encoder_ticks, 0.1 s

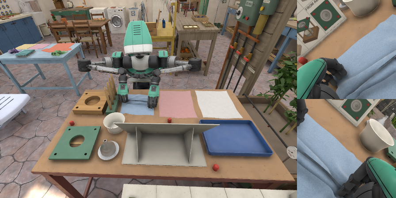R joints 136 49 -100 130 -113 78 -98, 521 -87 15, 3 1 -100, 100 4 3, 2, tips 15 28 124, 20 43 123, 4 47 125, -13 47 121, -27 49 110. L joints 131 54 -96 126 70 -72 69, 540 97 14, -1 -6 -100, -99 16 0, 75, tips 15 -4 124, 20 -94 122, 4 -93 124, -13 -86 121, -28 -88 110. Torso joints 62. Base. Camera 1326 122 696, -77 -4 -63, -2 100 -3
3593,2611,908,3530,764,2939,933,2,15,28,124,20,43,123,4,47,125,-13,47,121,-27,49,110,3535,2664,952,3485,2840,1232,2834,75,15,-4,124,20,-94,122,4,-93,124,-13,-86,121,-28,-88,110,62,0,0,2048

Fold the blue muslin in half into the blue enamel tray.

3588,2612,903,3531,759,2936,936,2,15,28,124,21,46,124,4,46,125,-13,48,122,-27,49,110,3529,2659,949,3475,2833,1239,2831,63,15,-14,124,21,-83,125,4,-92,125,-12,-85,122,-28,-87,110,62,0,0,2048
